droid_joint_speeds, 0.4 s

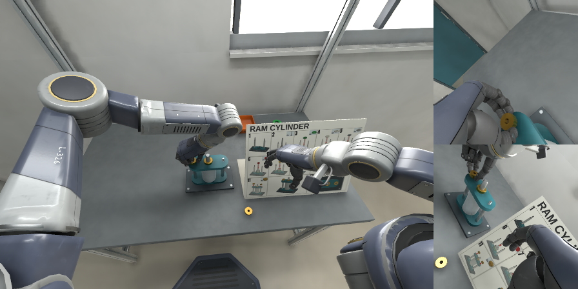R joints 92 102 -95 135 84 -42 18, 348 -223 201, -1 0 -100, 87 50 0, 76, tips 14 1 124, 23 93 126, 6 93 126, -10 40 66, -22 39 59. L joints -2 98 -111 78 89 -106 159, 457 48 153, 1 0 -100, -14 -99 0, 20, tips 16 -30 124, 24 -64 125, 6 -65 124, -10 -43 55, -22 -42 51. Torso joints 590. Base. Head -5 50. Camera 110 -10 647, 64 -5 -77, -9 -100 0

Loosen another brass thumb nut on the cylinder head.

[0.01, 0.00, -0.01, 0.00, 0.00, 0.00, -0.01, 0.21, 0.000, 0.000, 0.000, 0.000, 0.000, 0.000, 0.000, 0.000, 0.000, 0.000, 0.000, 0.000, 0.000, 0.000, 0.000, -0.16, 0.10, -0.29, -0.44, 0.66, 0.03, 0.48, 0.76, -0.002, 0.047, 0.014, 0.003, -0.020, 0.004, 0.000, -0.020, 0.006, 0.000, 0.000, 0.000, 0.000, 0.000, 0.000, 0.001, 0.000, 0.000, 0.000, 0.00, 0.00]
